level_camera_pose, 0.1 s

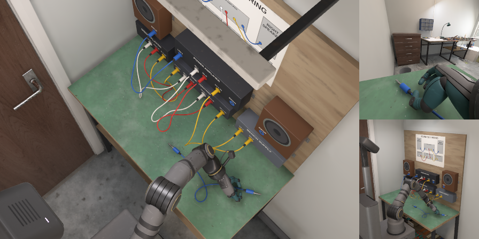R 222 1571 375, 68 73 4, 6 0 -100, 9, tips 14 24 91, 14 55 91, 5 37 62. Base. Camera 1593, 0 92 39, 100 0 0
R556893344568573504506500400009t500500500i500500500m500500500 B500500500

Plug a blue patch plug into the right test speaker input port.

R556893344568573504506500400010t500499500
